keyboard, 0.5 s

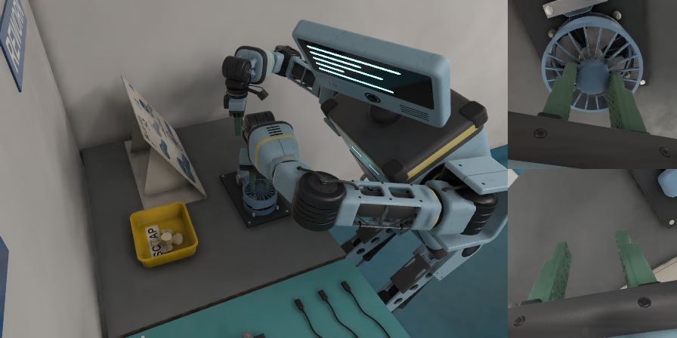R -53 720 1146, 0 100 -1, -7 -1 -100, 46. L 15 765 895, 1 100 0, 100 -1 -9, 31. Base. Camera 1648, 0 62 79, 100 0 0

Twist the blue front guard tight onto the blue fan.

L> f14 x31
